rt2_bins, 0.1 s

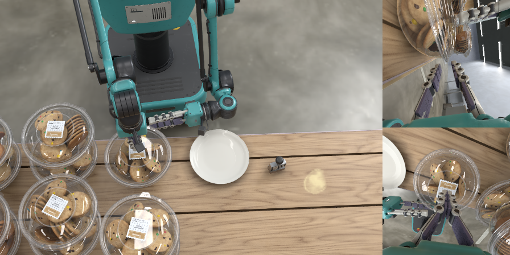R 725 -97 154, 0 0 -100, 0 -100 0, 0. L 612 -31 78, 10 -99 0, 0 0 100, 28. Camera 1351 -24 1435, -46 7 -89, 15 99 0

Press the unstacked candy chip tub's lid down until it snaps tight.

0 128 128 126 128 128 128 255 128 128 128 128 128 128 193
